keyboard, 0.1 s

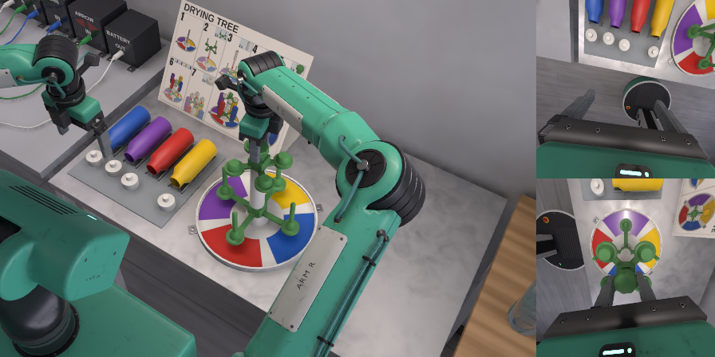R 14 878 782, 0 100 -1, 38 1 93, 38. L -352 858 781, 2 100 0, 86 -1 -52, 110. Base. Camera 1141, 3 78 63, 100 -4 0

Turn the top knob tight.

R> z22
